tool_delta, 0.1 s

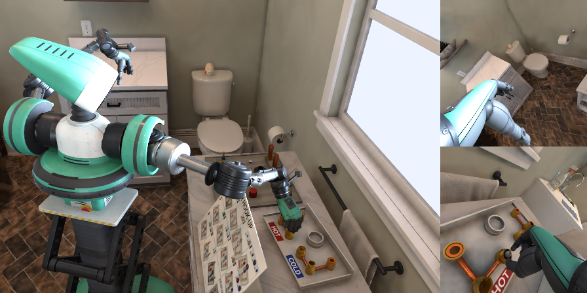R 315 1014 964, -1 100 -1, 56 0 -83, 9, tips 15 30 124, 15 64 125, 7 44 69, -10 40 63, -21 40 56. L -388 647 1470, 0 100 0, -22 0 -98, 96, tips 15 12 123, 21 -106 124, 4 -106 125, -13 -107 122, -28 -104 102. Base. Camera 1884, 3 56 83, 100 -4 0

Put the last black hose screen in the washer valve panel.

R500500500500500500499t500500500i500499500m499500502r500500503l500500503 L500500500 B500500500
